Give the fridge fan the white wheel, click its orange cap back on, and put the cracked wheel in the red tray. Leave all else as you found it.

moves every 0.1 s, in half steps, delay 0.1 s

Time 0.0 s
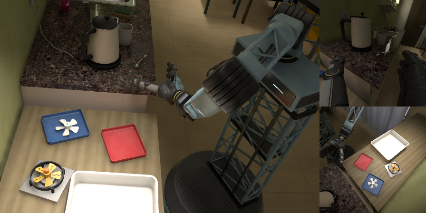C544 R536743544446517582583499555152t500408676i530590678m500590678r470590678e572639417

hold
Ri500503499r500503499
Ri500513494r500513494
Ri500520490r500520490
Ri500527483r500527483
Ri500521485r500521485
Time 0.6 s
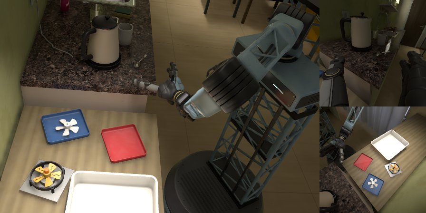C544 R536743544446517582583499555152t500408676i530606671m500590678r470606671e572639417

Ri500513489r500513489
Ri500507494r500507494
hold
hold
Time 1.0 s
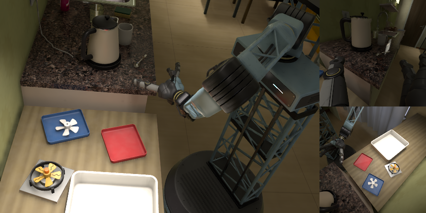C544 R536743544446517582583499555152t500407676i530624657m500590678r470624657e572639417

R499498498496502502500t500504500m500497500
R496492495494506505500t500507500m500493500
R491488491485510511500t500510500m500490500
R484486485478516519500t500510499m500490499
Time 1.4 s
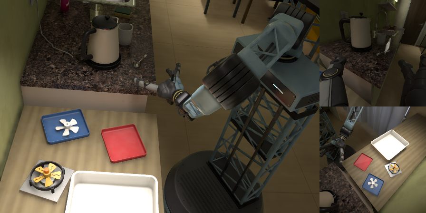C544 R536742543448519583585503553148t500413676i530625657m500584679r470625657e572637417

R478484477469522528500t500509499m500490499
R472486469461528534500t500508500m500490500
R468486466456532538500t500507500m500490500
R468486464457532540500t500506500m500489500
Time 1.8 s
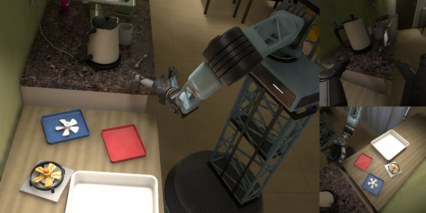C544 R531739538457529585588532534124t500424676i530625657m500571678r470625657e569621422

R467488463457532540500t500507500m500489500
R466490461457532540500t500507500m500489500
R464492462459534539500t500508499m500489500
R464492462461536539500t500509499m500489500
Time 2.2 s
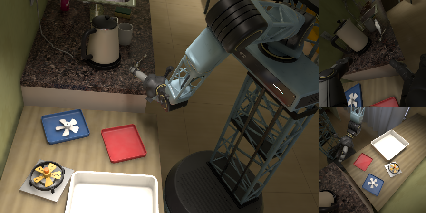C544 R524738530466544583578563498103t500431676i530625657m500558678r470625657e566602431

R463494460460536537500t500509500m500489500
R462494458458536538500t500509500m500489500
R461496459461536539500t500509500m500488500e494446547
R461496459461538539500t500509500m500488500e493452545
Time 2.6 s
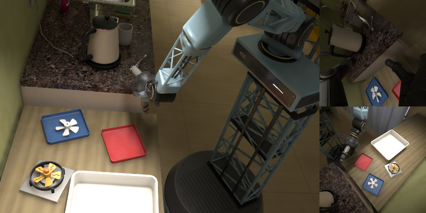C544 R517737521473559576552575460080t500441676i530625657m500544678r470625657e565588441

R462498456462540536500t500509500m500488500e494458543
R462498456461540534500t500510500m500488500e496462537
R461500454461542534500t500511500m500489500
R459500455461542534500t500512500m500495500
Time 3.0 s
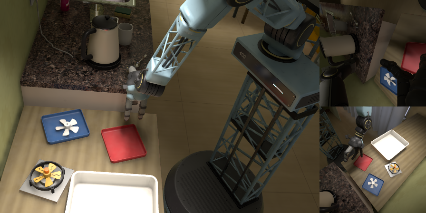C544 R509737511477572565516569430054t500452676i530625657m500530678r470625657e564580449

R458502454462544531500t500512500m500497500
R460502453461544530500t500512500
R457502452461546530500t500512500
R458504454463546529500t500503499i500499501m500494498r500499501
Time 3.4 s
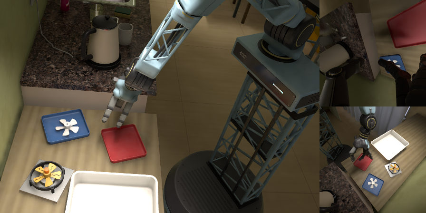C544 R500737501478583551477546415037t500465676i530625657m500525678r470625657e563575456

R457506452462546527500t500509497i500494505m500482494r500494505
R457506452461546525500t500502500i500500501m500501500r500500501
R456506450461548525500t500502500m500501501
R457506452463550524500t500501501m500509503
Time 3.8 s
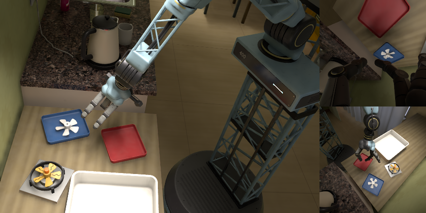C544 R491739490476590536441516421023t500472675i530622659m500518676r470622659e560573461

R457508447462550522500
R457508447461550521500i500501499m500504501r500501499
R454508449460550519500
R455510448460550519500
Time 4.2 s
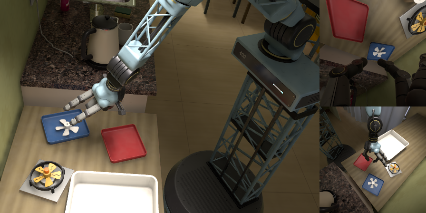C544 R482740479472594521416486448028t500473675i530624657m500524678r470624657e557574465

R455512448459550517500
R456512445460550514500
R455512446460550514500
R454512444460550514500
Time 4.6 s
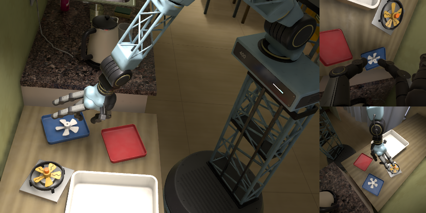C544 R472742467466594506406467489028t500473675i530624657m500524678r470624657e553576469

R456514444458550513500
R456518444457552512500
R455524446458552509500
R455530442458550509500
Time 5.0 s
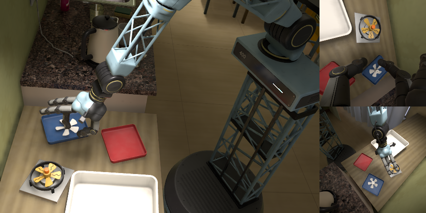C544 R462746455458590493414463535028t500473675i530625657m500524678r470625657e548581471

R455536442456548510500
R456542444456548510500
R456542445457548507500
R459544446459544506500
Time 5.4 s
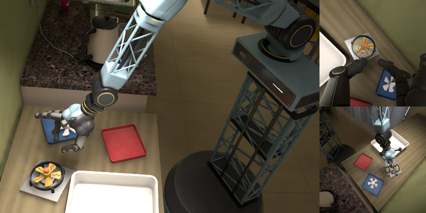C544 R452753443449584483436475572028t500473675i530625657m500524678r470625657e541592474

R464542453465536506500e467564515
R472540465471528505500
R483534473479520503500
R490528483486512502500
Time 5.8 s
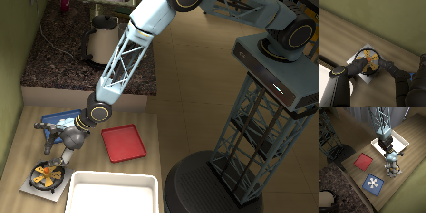C544 R445761434442578479457493590028t500473675i530625657m500524678r470625657e535604477

R494520492493506503500
R499514498
hold
R502502499
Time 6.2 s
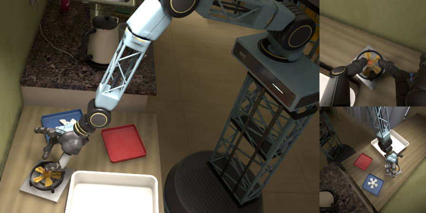C544 R444765433439576478461496592028t500473675i530625657m500524678r470625657e532610478

hold
hold
R502504499t500499500
R500518496m500499500
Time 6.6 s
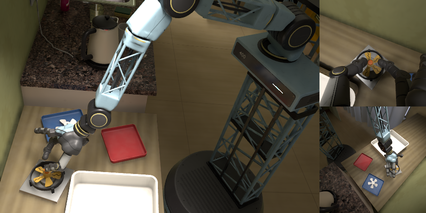C544 R444765432439576478461496592028t500473675i530625657m500524678r470625657e532610478

R498534492t500503499i500498502m500494498r500498502
R498540492t500501500i500501500m500499500r500501500
R499530494i500501500m500498500r500501500
R501522497t500505499i500496503m500492498r500496503
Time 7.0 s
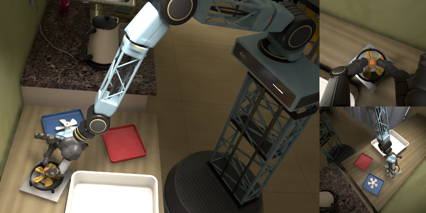C544 R443772431440577478461496592024t500474675i530625657m500522677r470625657e531616477

R499514498t500501501i500499500m500501501r500499500
R500510500i500501499r500501499
Rm500506502
Rm500503500
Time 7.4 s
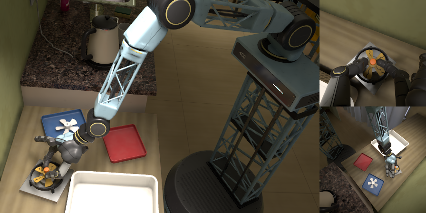C544 R444775431440576478461496592023t500475676i530624657m500522678r470624657e530619476

Rm500501500
Rt500502500m500497500
Rt500506500m500495500
R498498501m500495500
Rt500506500m500495500
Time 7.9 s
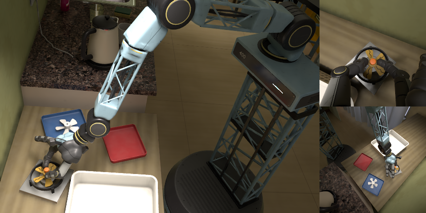C544 R444774431440576478461496592021t500477676i530624657m500521678r470624657e530619477

Rt500506500m500495500
R501494502t500501500m500499500
R501490502t500510496i500497503m500485494r500497503
R498488501t500519491i500493506m500472486r500493506
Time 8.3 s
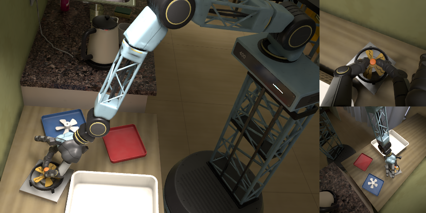C544 R443774431440576478461496592015t500480677i530624657m500518679r470624657e530619477

R500486500t500526487i500493506m500463479r500493506
R502476499i500492506m500465480r500492506
R500474500t500525488i500492506m500464480r500492506
R498482501i500492506r500492506
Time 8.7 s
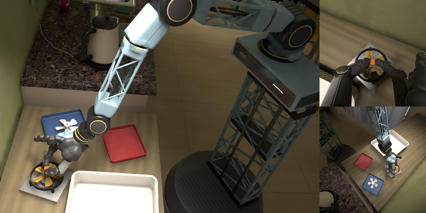C544 R444771431439576478461496592010t500482676i530617663m500515677r470617663e531616477

R501494502i500492505r500492505
Ri500492505r500492505
Ri500493504r500493504
R505498502t500523490i500492504m500467483r500492504
